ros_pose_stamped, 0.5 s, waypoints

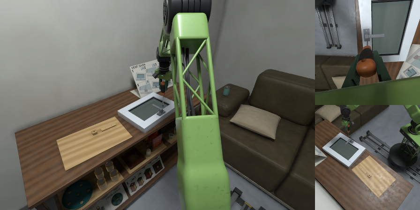R 851 -271 237, 1 0 -100, 83 56 1, 31. Camera 21 158 738, 75 -35 -56, -42 -91 0
pose: {position: {x: 0.8509, y: -0.2706, z: 0.2367}, orientation: {x: 0.467, y: 0.884, z: 0.003, w: 0.006}}
gripper: {position: 0.0313}

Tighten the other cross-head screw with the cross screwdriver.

pose: {position: {x: 0.8524, y: -0.2728, z: 0.2179}, orientation: {x: 0.285, y: 0.959, z: -0.001, w: -0.002}}
gripper: {position: 0.0008}
